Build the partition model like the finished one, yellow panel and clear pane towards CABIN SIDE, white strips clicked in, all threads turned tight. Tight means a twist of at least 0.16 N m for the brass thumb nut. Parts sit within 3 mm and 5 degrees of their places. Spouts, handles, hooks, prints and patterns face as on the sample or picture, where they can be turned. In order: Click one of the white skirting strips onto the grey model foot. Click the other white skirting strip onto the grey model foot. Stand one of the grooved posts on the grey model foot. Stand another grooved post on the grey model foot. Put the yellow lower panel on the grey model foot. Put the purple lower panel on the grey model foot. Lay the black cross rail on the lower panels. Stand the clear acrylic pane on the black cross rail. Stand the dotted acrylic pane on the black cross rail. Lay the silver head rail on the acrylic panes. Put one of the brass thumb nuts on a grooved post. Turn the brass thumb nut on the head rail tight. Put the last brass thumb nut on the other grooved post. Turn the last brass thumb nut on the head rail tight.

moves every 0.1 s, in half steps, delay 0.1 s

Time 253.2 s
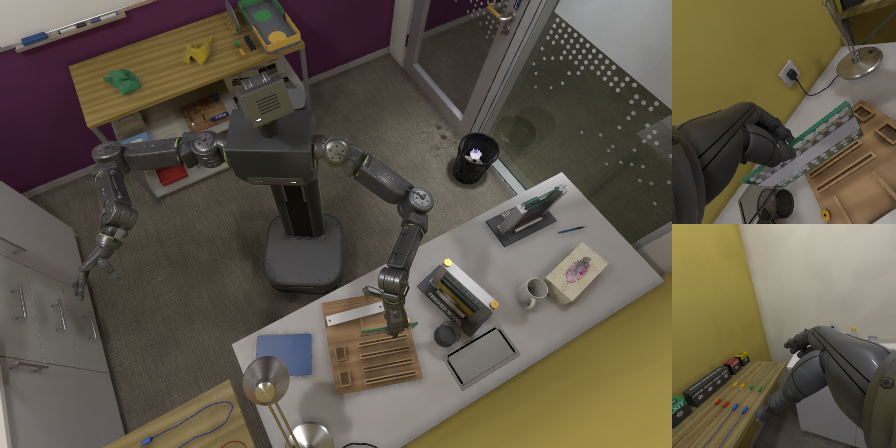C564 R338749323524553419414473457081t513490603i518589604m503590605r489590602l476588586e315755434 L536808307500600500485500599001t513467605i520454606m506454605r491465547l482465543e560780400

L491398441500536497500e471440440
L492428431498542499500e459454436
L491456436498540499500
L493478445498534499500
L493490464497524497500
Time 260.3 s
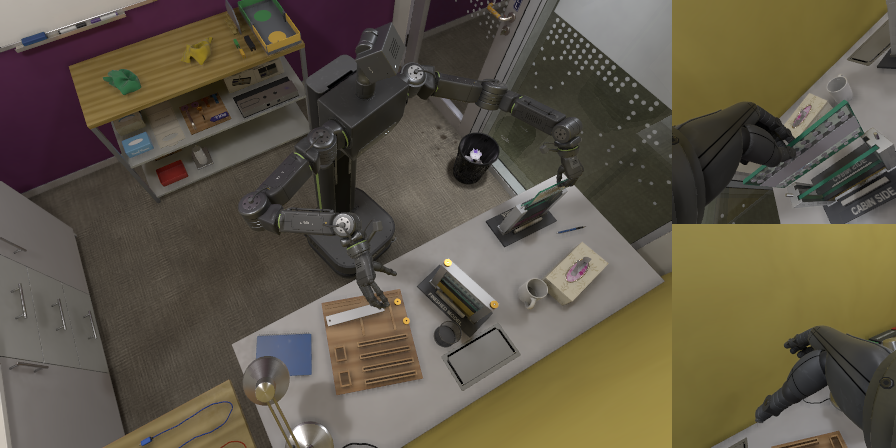C564 R530749321574553459469473409081t513490603i518589604m503590605r489590602l476588586e436755384 L696800431505600498457504590001t512467605i520454605m504454605r492464547l483467544e638771509

hold
L497498503500500500500
hold
hold
L499512504
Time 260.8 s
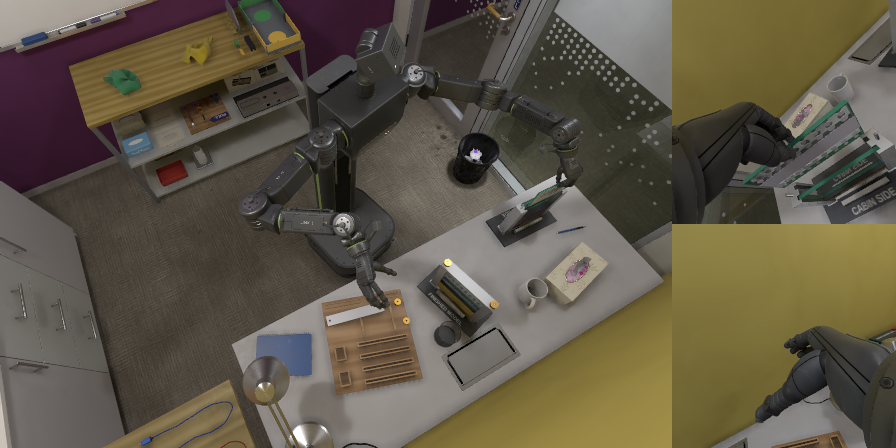C564 R530749321574553459469473409081t513490603i518589604m503590605r489590602l476588586e436755384 L695800430506600498456504590001t512467605i520454605m504454605r492464547l483467544e638771509

L499526504
L499536504
L500536503502500501500
L499526502
L497518503
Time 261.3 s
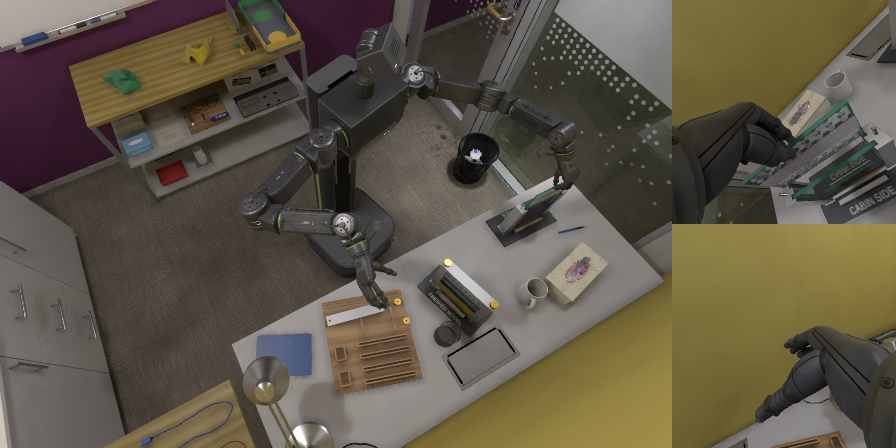C564 R530749321574553459469473409081t513490603i518589604m503590605r489590602l476588586e436755384 L696806431506600499456504590001t512467605i520454605m504454605r492464548l483467544e637773510

L494510501
L494504501
L496502502499500502500
L500502503497500503500
L502506504
